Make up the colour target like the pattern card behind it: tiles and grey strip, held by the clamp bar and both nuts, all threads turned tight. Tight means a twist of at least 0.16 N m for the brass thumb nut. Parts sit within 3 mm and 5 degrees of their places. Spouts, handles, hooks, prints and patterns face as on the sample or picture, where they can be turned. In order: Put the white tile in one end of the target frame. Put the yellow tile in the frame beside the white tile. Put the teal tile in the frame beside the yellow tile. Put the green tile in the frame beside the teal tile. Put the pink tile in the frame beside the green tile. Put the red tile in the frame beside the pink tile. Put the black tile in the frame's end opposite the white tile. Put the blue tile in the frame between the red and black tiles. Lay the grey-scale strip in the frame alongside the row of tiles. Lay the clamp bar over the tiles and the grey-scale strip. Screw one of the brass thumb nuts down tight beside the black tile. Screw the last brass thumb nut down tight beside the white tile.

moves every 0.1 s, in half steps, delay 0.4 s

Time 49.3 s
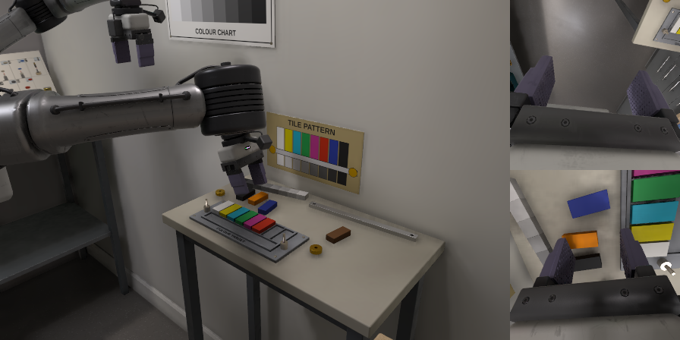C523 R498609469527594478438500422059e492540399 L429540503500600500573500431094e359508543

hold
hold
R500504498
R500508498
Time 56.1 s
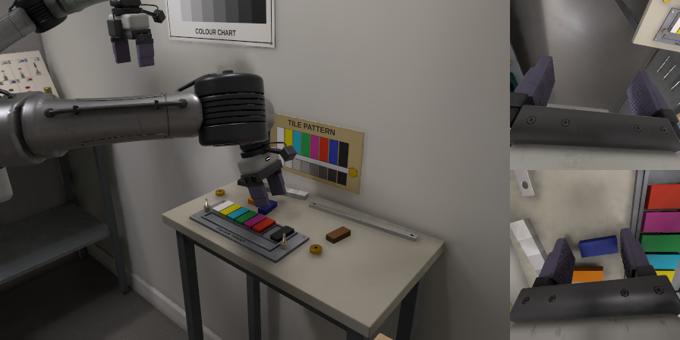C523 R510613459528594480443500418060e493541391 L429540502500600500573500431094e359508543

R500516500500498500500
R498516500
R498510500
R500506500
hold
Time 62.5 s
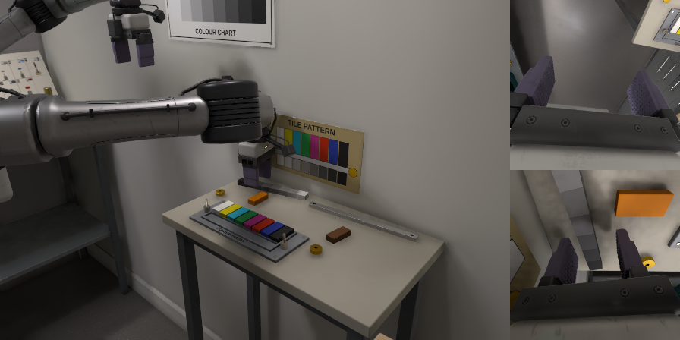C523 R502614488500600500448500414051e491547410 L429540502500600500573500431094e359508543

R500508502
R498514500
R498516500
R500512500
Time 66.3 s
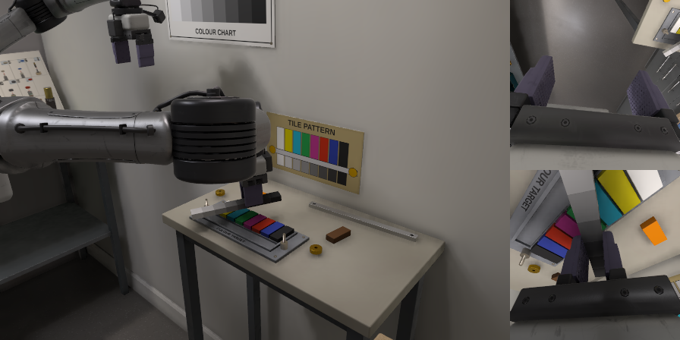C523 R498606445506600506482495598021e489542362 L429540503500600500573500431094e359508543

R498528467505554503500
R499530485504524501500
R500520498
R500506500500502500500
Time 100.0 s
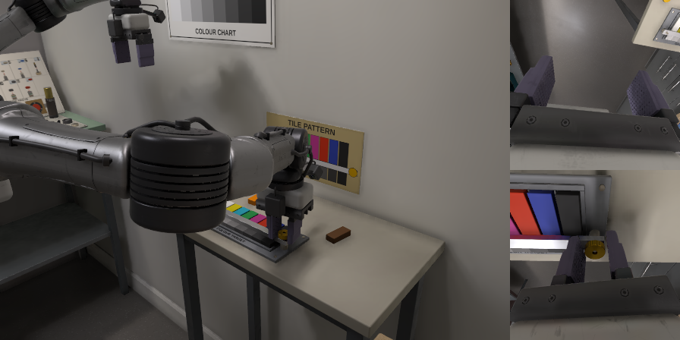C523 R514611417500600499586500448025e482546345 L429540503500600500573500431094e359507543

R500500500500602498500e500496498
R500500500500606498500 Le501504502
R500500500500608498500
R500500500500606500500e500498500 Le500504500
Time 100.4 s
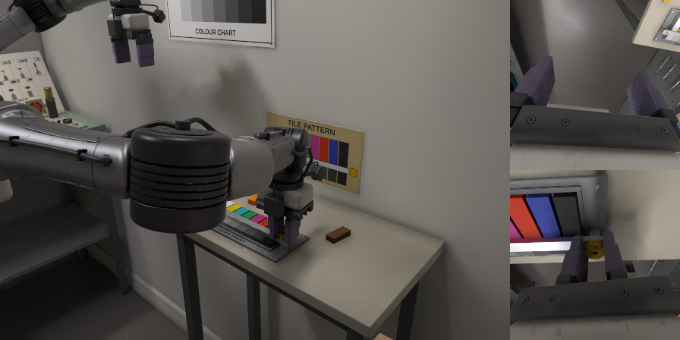C523 R514611417500600500577500437023e482546345 L429540503500600500573500431094e359507543

R500500500498606500500
R500500500498606500500
R500500500498608500500
R500500500498608500500
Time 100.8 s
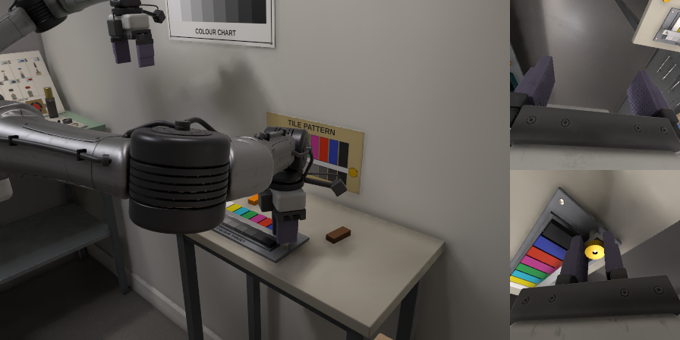C523 R514611417500600500510500400023e482546345 L429540503500600500573500431094e359508543

R500500502498606500500
R500500502498606500500e501494502 Le500500500
R500500502498606500500
R500500502500606500500
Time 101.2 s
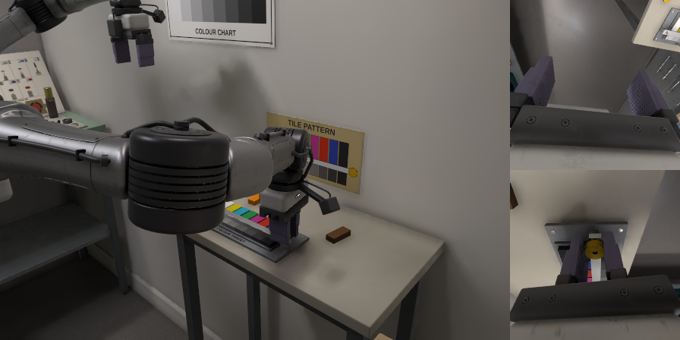C523 R514611417500600501436500423023e482546345 L429540502500600500573500431094e359507543

R501500502500608500500
R501500502500608500500
R501500502500606500500
R502500500500608500500e501496502
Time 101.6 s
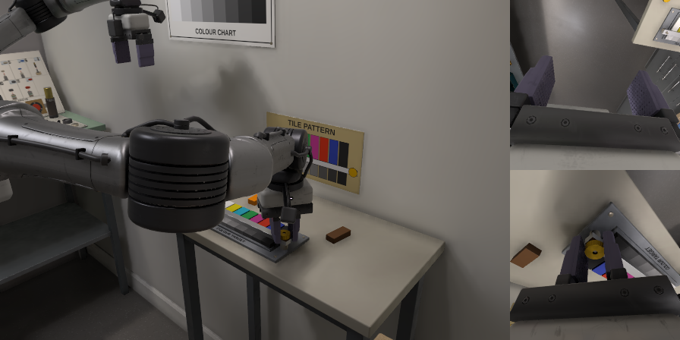C523 R514611417500600500400500492023e482546345 L429540502500600500573500431094e359507543

R502500500500608500500
R502500500498606500500
R502500500498606500500
R502500500499606498500
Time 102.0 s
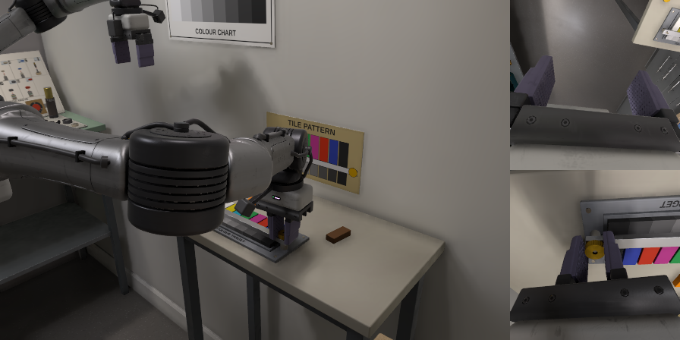C523 R514611417500600500425500566023e481546345 L429540502500600500573500431094e359507543

R502500500499608498500
R502500500498604500500e501494502 Le500500498
R502500500498592500500
R502500500498578500500
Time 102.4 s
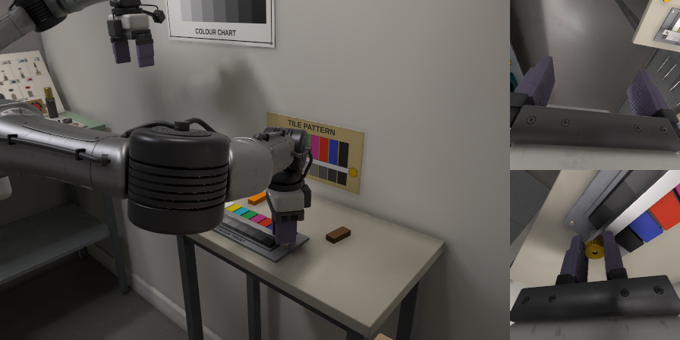C523 R514611417500600501495499600023e482546345 L429540502500600500573500431094e359507543

R502500500498570500500
R502500500498570500500
R502500500500570500500
R500500500500570500500
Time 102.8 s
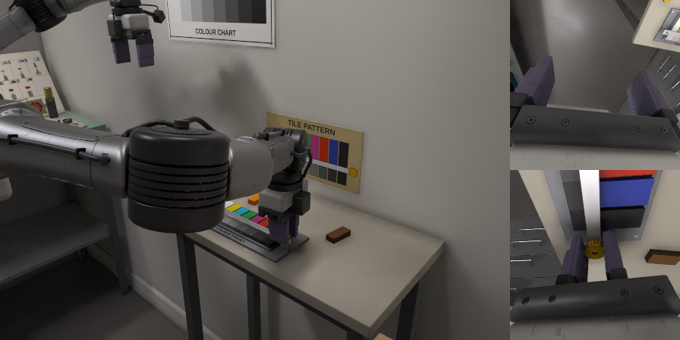C523 R514611417500600501565500576023e482546345 L429540503500600500573500431094e359507543

R500500500500570500500
R500500500500566500500
R502500500500544500500
hold
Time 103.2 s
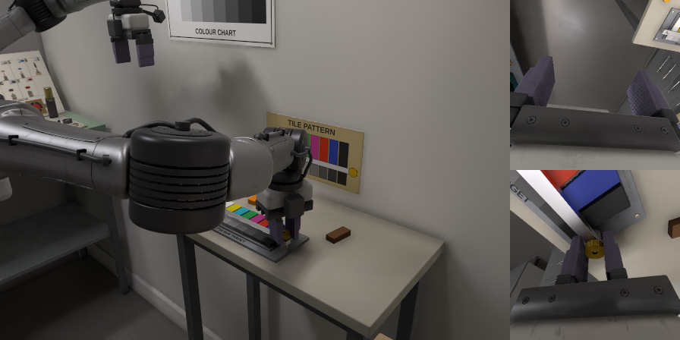C523 R514611417500600500594500535023e482546345 L429540502500600500573500431094e359507543

hold
hold
R500500498500504500511
hold
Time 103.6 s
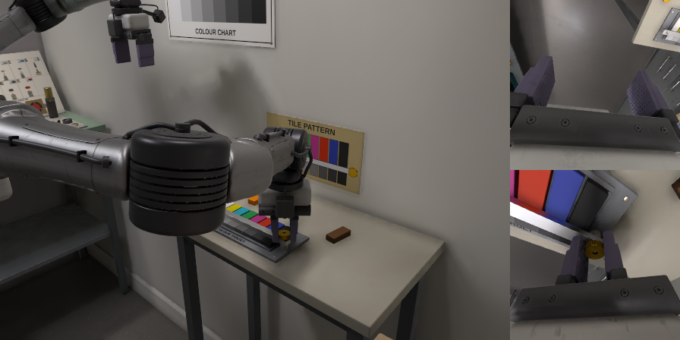C523 R514611417500600500600500494023e482546345 L429540503500600500573500431094e359507543

hold
R500500500
hold
hold
R500488502500498500500
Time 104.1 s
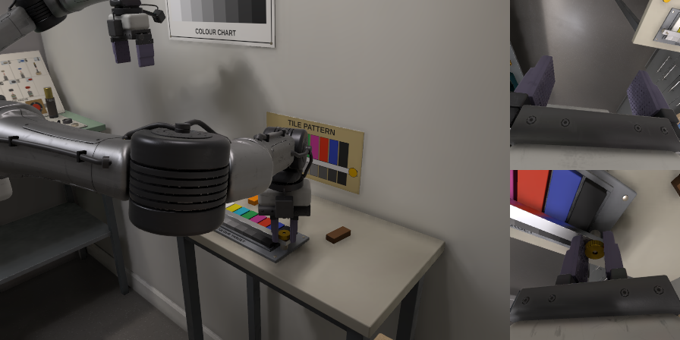C523 R514611417500600500600500492026e482547345 L429540503500600500573500431094e359507543

R497468505500492500500
R489462520500468500500e504484507 Le500500498
R477470542500436500500
R470482556500414500500
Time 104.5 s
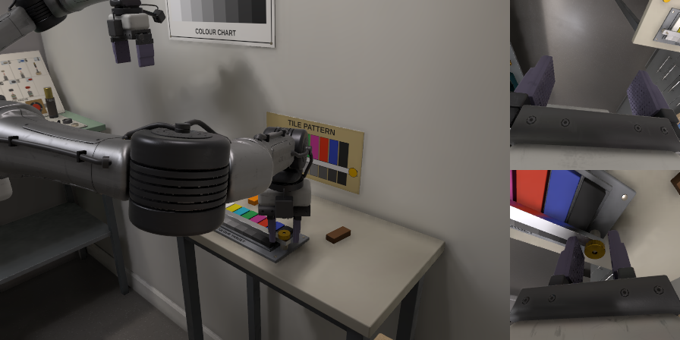C523 R514611417500600500600500491033e482547345 L429540503500600500573500431094e359507543

R467494560500406500500
R467498558500406500500
R465500559500406500500e519492548
R467500560500406500500e519490550
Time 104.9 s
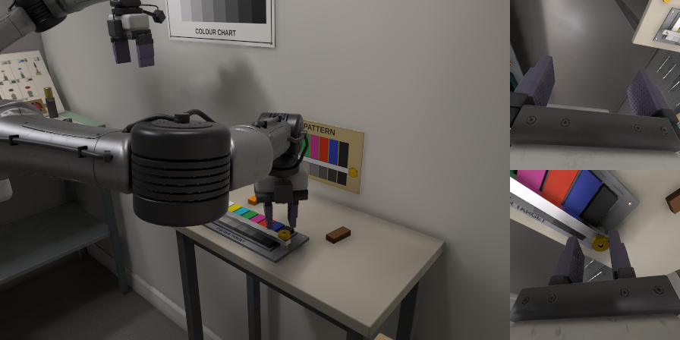C523 R512605422500600500599500516033e483544347 L429540502500600500573500431094e359507543

R467500560500406502500e518488554
R467500560500406502500
R467500560500406500500
R467500560502406500500
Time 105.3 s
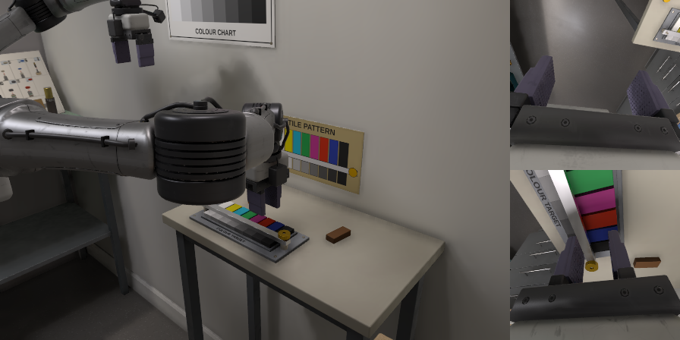C523 R503604436501600500558500582033e488542359 L429540503500600500573500431094e359507543

R467500558500406502500e511496554
R467500558500406502500e510494560
R467500560500408500500e507492562
R467500558500406500500e505496561
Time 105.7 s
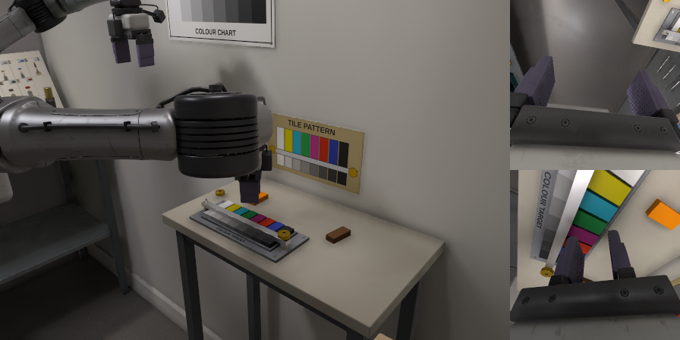C523 R497604448501600500499500600033e490541368 L429540503500600500573500431094e359507543

R465500557500406500500e503498563
R467500560502406500500e501496564
R467504560500406502500
R468514554500412500500
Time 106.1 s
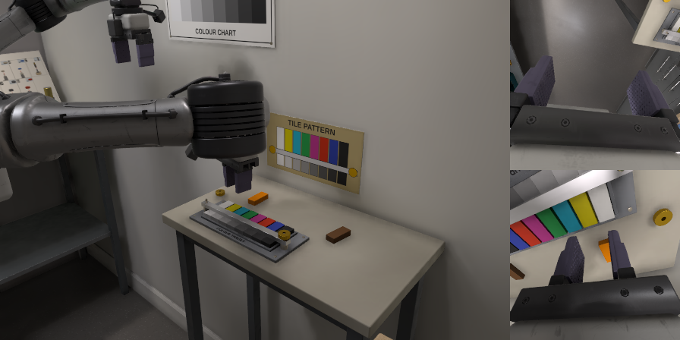C523 R490604461500600500434500576033e493540381 L429540503500600500573500431094e359507543

R472534547500424500500
R482544533500446500500
R492544515500476500500
R500532502
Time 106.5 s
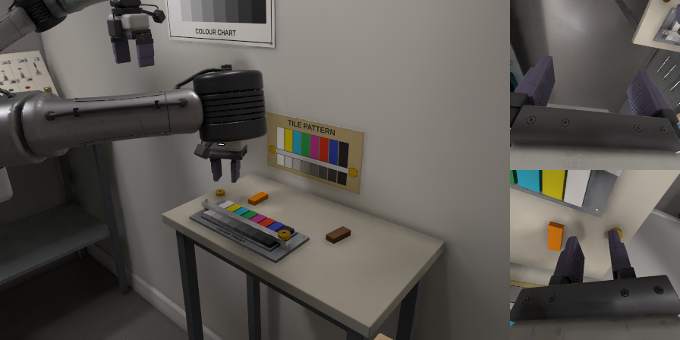C523 R482604474500600500401500514033e493540395 L429540503500600500573500431094e359507543

R500516498
hold
hold
R498504500
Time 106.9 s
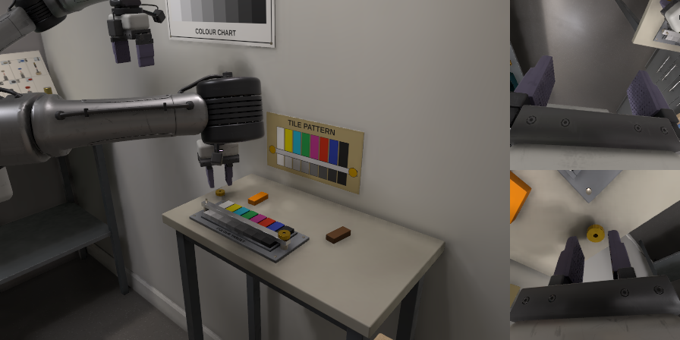C523 R478612481500600500403500475033e492545403 L429540503500600500573500431094e359507543

R498508500
R498514500
R500518500e501500504
R500518500
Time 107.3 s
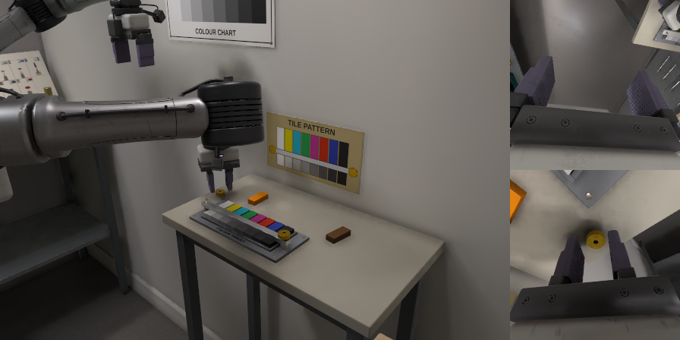C523 R478615481500600500403500475033e492546403 L429540503500600500573500431094e359507543

R500512500
hold
hold
R502500500502500500479
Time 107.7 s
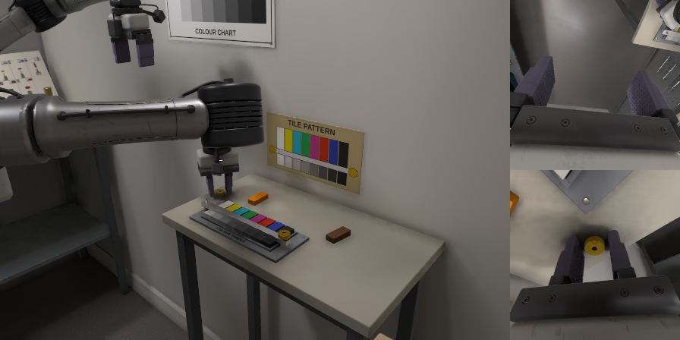C523 R478618480500600500403500475033e492546404 L429540503500600500573500431094e359507543

hold
hold
hold
hold
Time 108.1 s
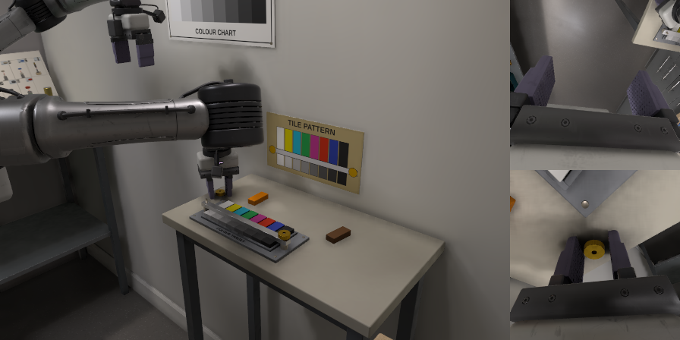C523 R478619481500600500403500475033e492547404 L429540503500600500573500431094e359507543

hold
hold
hold
R500476500
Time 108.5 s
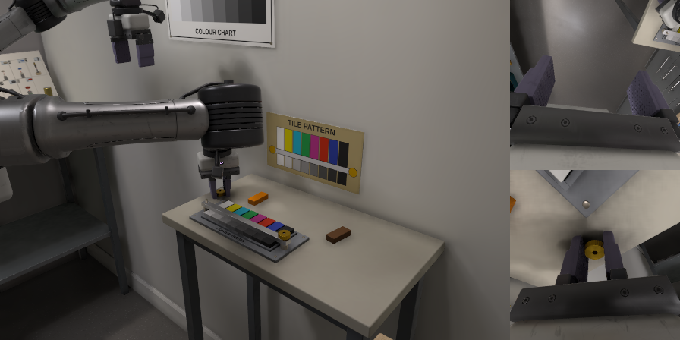C523 R478619481500600501403500475023e492547404 L429540503500600500573500431094e359507543

R499454498500496500500
R498444491500472500500
R496448484498444501500
R495462478498422501500
R494478476500412500500e501488478
R494492474500408500500e501492478
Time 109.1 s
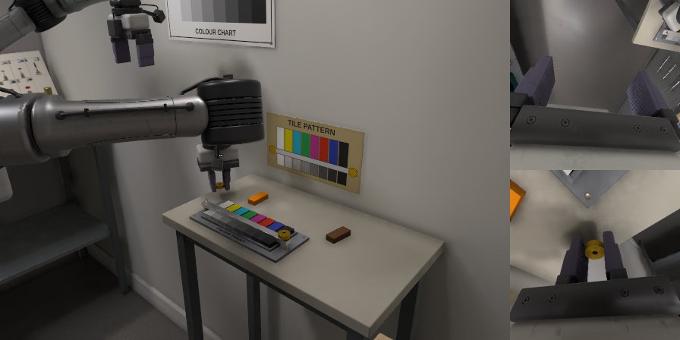C523 R478613480500600501404500471023e492545403 L429540503500600500573500431094e359507543

R495496472500406500500e501496478
R492498473500406502500e502496476 Le502504500
R494500474500404502500e500496473
R493500471500404500500e500502475
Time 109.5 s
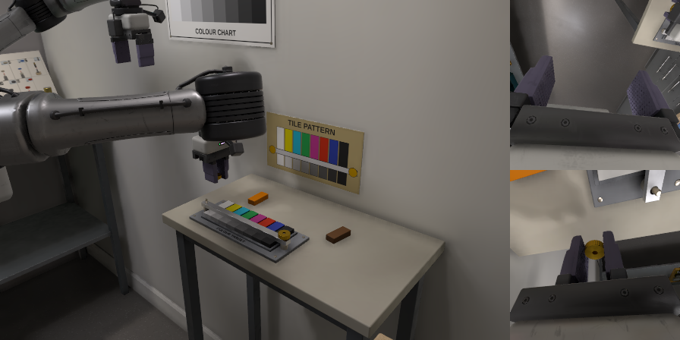C523 R477606475500600500436500423023e493541398 L429540503500600500573500431094e359507543

R495496472500406500500e500500473
R494500474500406500500e500500475
R494504474500406500500e499500479
R494502474500406500500
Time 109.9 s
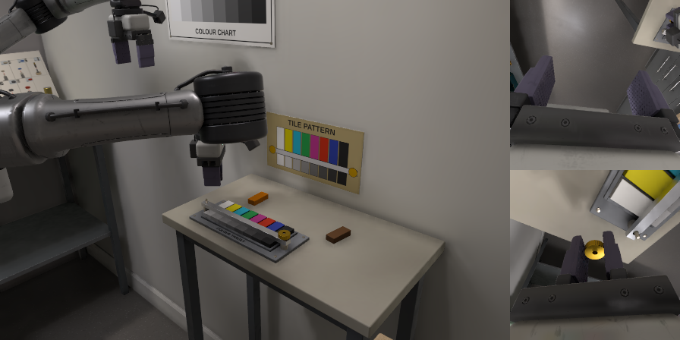C523 R475605469499600500503500400023e493540393 L429540503500600500573500431094e359508543

R494500474500404502500
R494504474500406502500
R494506476500410500500
R495510480500426500500e499498481
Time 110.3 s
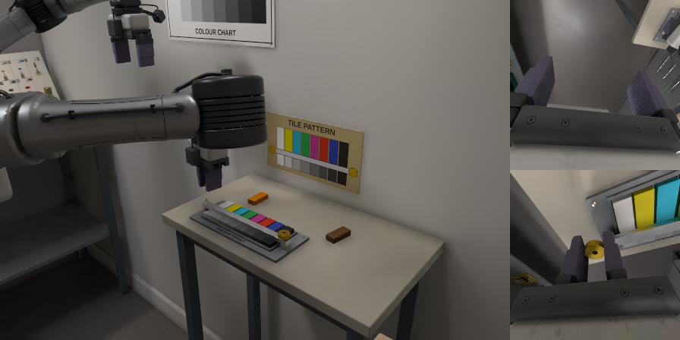C523 R474605464500600500567500426023e493540387 L429540502500600500573500431094e359508543

R498510485500446500500
R498506491500472500500
hold
hold
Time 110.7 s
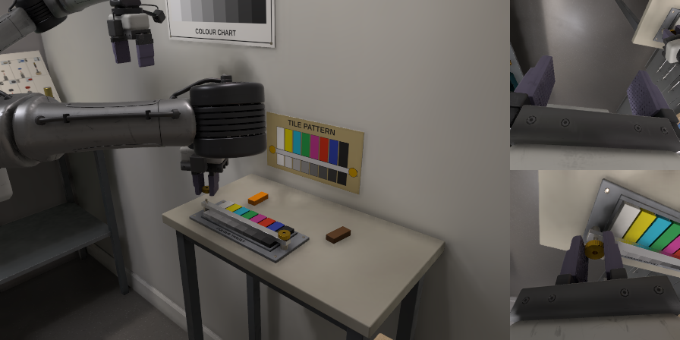C523 R472606458500600500599500485023e493541382 L429540503500600500573500431094e359507543

R500500500500500500500
R500500500
hold
R501504502
R501508502
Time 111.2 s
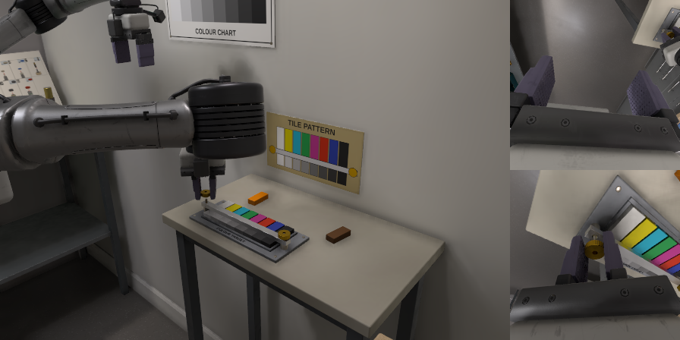C523 R472608457500600500600500503023e492541380 L429540503500600500573500431094e359508543

R500510500
R500510500
R500510500
R500510500
R500508500
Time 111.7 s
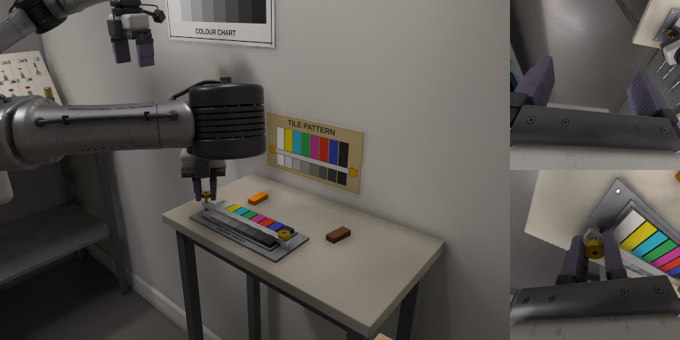C523 R472609457500600500600500503023e493542380 L429540503500600500573500431094e359508543

hold
hold
R502502500500544500504
R502502500500590500500
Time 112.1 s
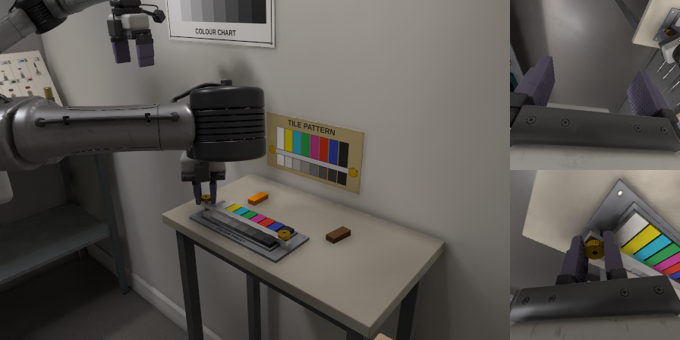C523 R472611457500600500600500503023e493543381 L429540503500600500573500431094e359508543

R502502500499608498500e501498504
R502502500498610500500
R501502502500610500500
R502502500500608498500
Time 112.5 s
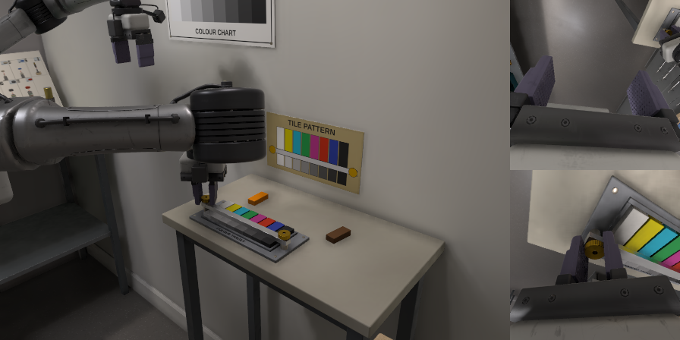C523 R472611457500600500598500481023e493543381 L429540502500600500573500431094e359508543

R502502500500610498500e500502502 Le500500498
R502502500499610498500
R502502500498608500500
R501502502500610500500
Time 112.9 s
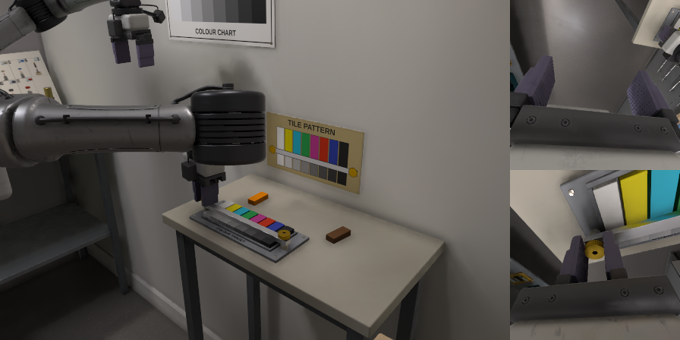C523 R472611457499600500553500415023e493544380 L429540502500600500573500431094e359507543

R502502500500610498500e500502502
R502502500500610498500
R501502502500608500500
R501502502500608500500e502504500
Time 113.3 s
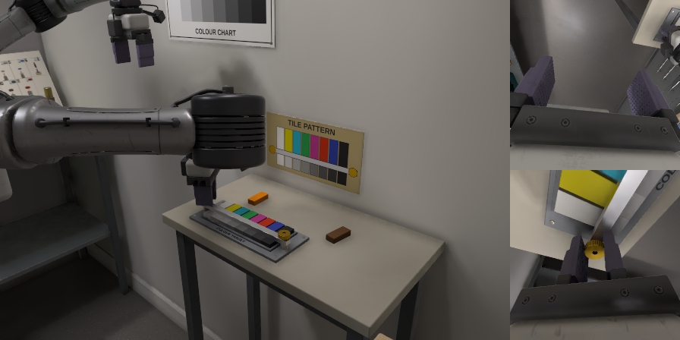C523 R472611457499600500475500403023e493545380 L429540503500600500573500431094e359507543

R501502502500610498500
R502502500500610498500
R502502500500610500500e500504498
R501502502500610500500
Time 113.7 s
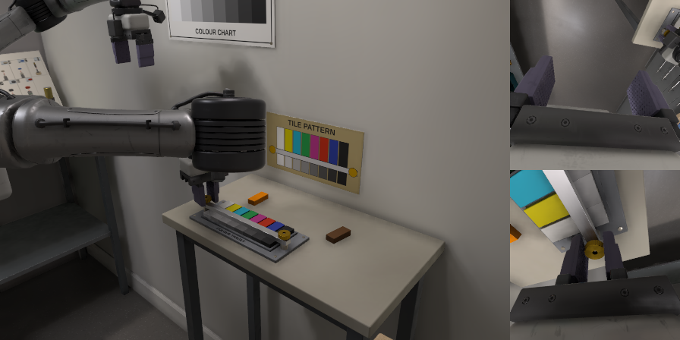C523 R472611457499600500412500452023e493546380 L429540502500600500573500431094e359507543

R501502502500608498500
R501502502500608498500e501500502
R502502500500608500500
R502502500500608500500
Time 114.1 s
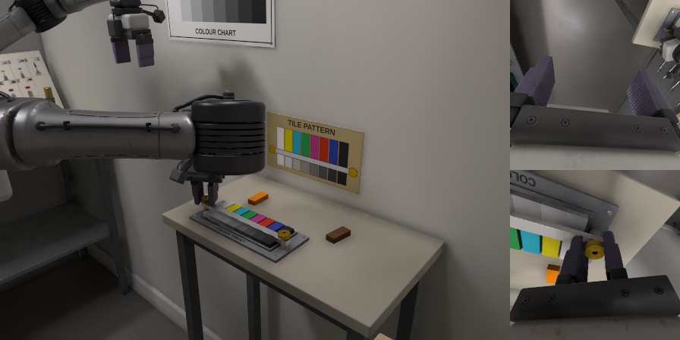C523 R472611457500600500405499532023e493547379 L429540503500600500573500431094e359507543

R502502500500610498500
R501502502499610498500e501500502
R501500502500608500500
R501500502500608500500
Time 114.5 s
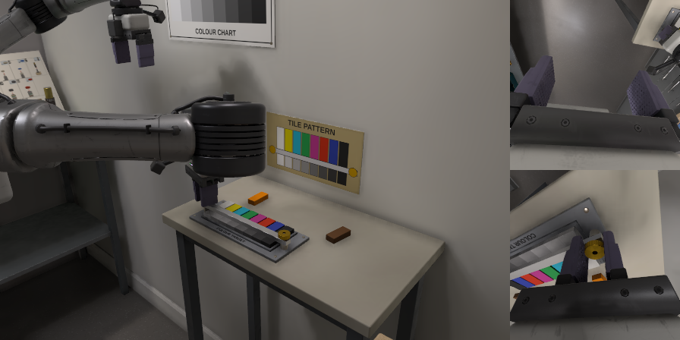C523 R472611457500600501458499591023e493547379 L429540503500600500573500431094e359508543

R502500500500610500500
R502500500500602500500e500500500
R502500500500564500500
R501500502500524500500
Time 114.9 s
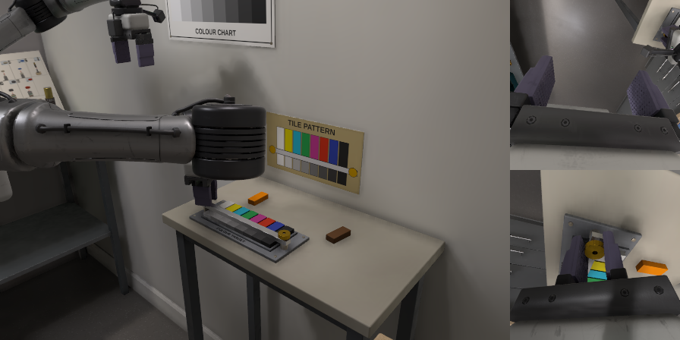C523 R472611457500600500537500593023e493548379 L429540502500600500573500431094e359507543

hold
hold
R500500500500500500500
hold
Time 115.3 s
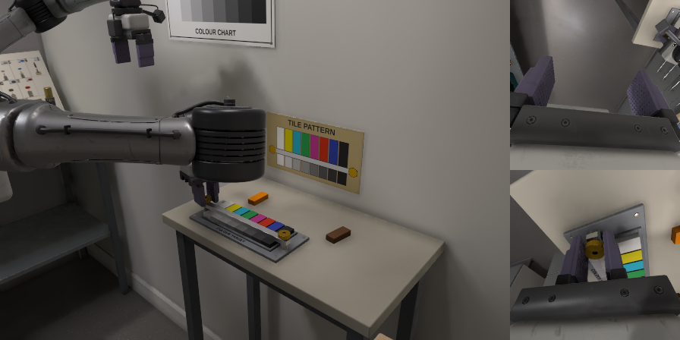C523 R472611457500600500583500556023e493549379 L429540503500600500573500431094e359507543

hold
hold
R500500500500500500510
hold
hold
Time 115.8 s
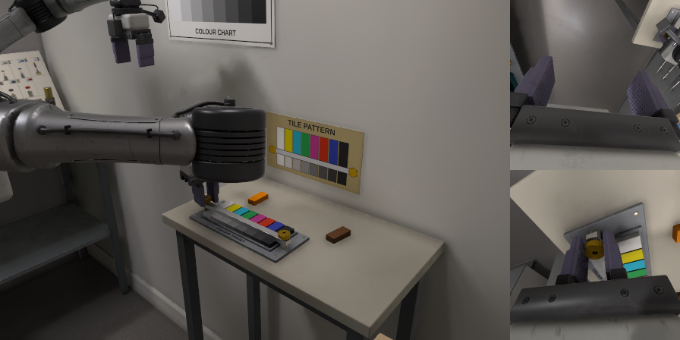C523 R472611457500600500583500555023e493549379 L429540503500600500573500431094e359507543

hold
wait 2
R500500500500496500500
R501500502500460500500
R501500502500418500500
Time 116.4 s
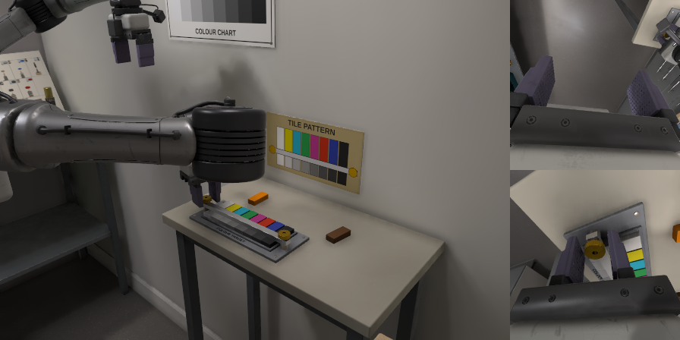C523 R472611457500600500583500555033e493549379 L429540503500600500573500431094e359507543

R500500500500396500500e500496500
R500500500500390500500
R500500500500388500500
R500502500500388500500e501492502
R500500500500388500500
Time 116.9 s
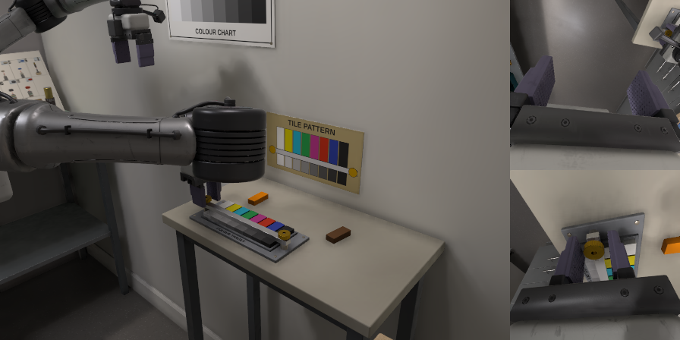C523 R472611457500600500563500578033e493549379 L429540503500600500573500431094e359507543

R500498500500390500500
R500498500500390500500
R500502500498390500500e501492504
R500500500498388500500
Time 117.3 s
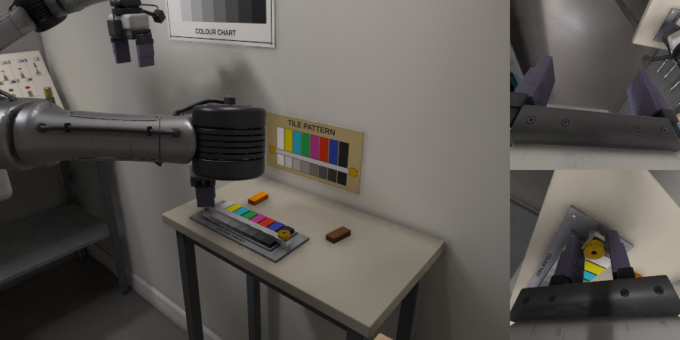C523 R472612457500600501485499599033e493548379 L429540503500600500573500431094e359508543

R500500500500388502500
R500502500500390502500e502498500
R500500500500390500500
R500498500500388500500
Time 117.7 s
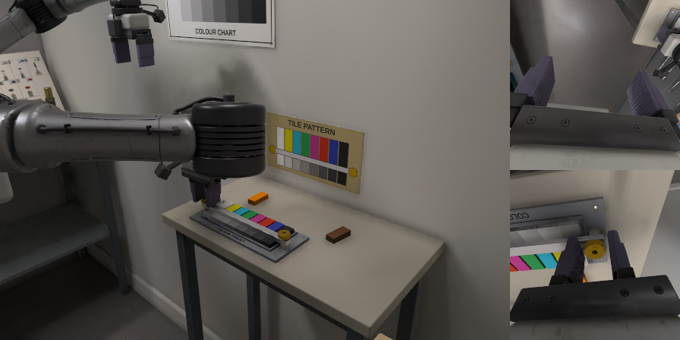C523 R472611457500600500417500556033e493547380 L429540502500600500573500431094e359508543

R500500500500388500500e500492502 Le500502500
R500500500500390500500
R500498500500390500500
R500500500500388500500e500496500
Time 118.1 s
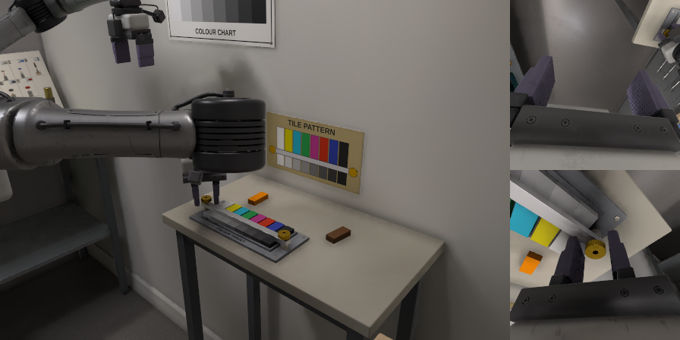C523 R472611457500600500403500476033e493546380 L429540503500600500573500431094e359507543

R500500498500388500500
R500500500500388500500
R500500500500390502500e500492502
R500500500498390500500
